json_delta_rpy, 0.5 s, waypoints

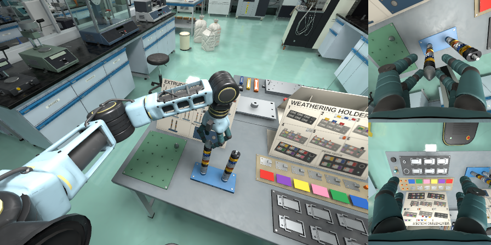R 360 -427 432, 0 0 -100, 0 100 0, 112, tips 19 -66 131, 19 66 131, -19 66 131, -19 -66 131. L 484 38 246, 0 0 -100, -35 -94 0, 45, tips 19 30 131, 19 -30 131, -19 -18 132, -19 18 132. Base. Head 19 46. Camera 130 24 686, 66 23 -72, 32 -95 0

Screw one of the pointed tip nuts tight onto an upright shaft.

{"right": {"position": {"x": -0.6, "y": 0.2, "z": 0.2}}, "left": {"position": {"x": -18.4, "y": -11.6, "z": 0.1}, "rotation": {"roll": -0.3, "pitch": -0.1, "yaw": -73.0}, "grip": 0.39, "thumb": {"thumb_x": 0.0, "thumb_y": -0.4, "thumb_z": 0.0}, "index": {"index_x": 0.0, "index_y": 0.2, "index_z": 0.0}, "middle": {"middle_x": 0.0, "middle_y": 13.4, "middle_z": -4.6}, "ring": {"ring_x": 0.0, "ring_y": -12.4, "ring_z": -4.6}}}
